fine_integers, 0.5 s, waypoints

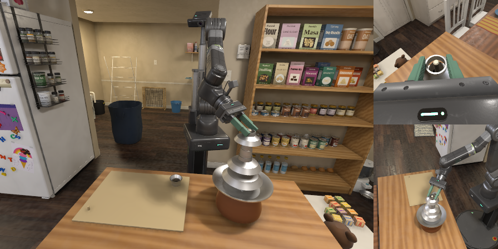R 618 -18 332, 73 47 -50, 55 -84 0, 42. Base. Camera 1148 -330 565, -92 16 -35, 16 99 3
61817,-1755,33217,-23942,-7102,-13843,4202,0,0,0

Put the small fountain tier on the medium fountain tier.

61859,-1767,29957,-23873,-7084,-13934,3203,1,5,1
